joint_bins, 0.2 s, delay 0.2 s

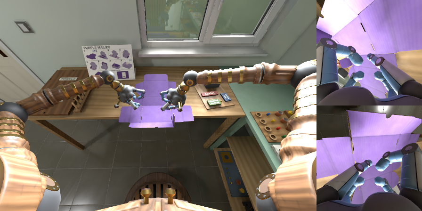R joints 44 93 -110 115 90 -49 22, 602 -65 907, 3 37 -93, 69 67 29, 15, tips 0 0 179, 34 0 132, 0 34 132, -34 0 132. L joints 57 76 -100 105 95 -61 -26, 650 146 890, 1 -51 -86, -34 81 -48, 18, tips 0 3 180, 34 0 132, 0 -34 133, -34 0 132. Torso joints 326. Base. Head 0 52. Camera 112 1 1563, 61 0 -79, 0 -100 0

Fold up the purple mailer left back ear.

121 120 124 114 131 124 131 19 128 128 128 128 128 128 128 128 128 128 128 128 123 120 138 100 135 119 62 20 128 128 128 128 128 128 128 128 128 128 128 128 128 128 128 128 128 128
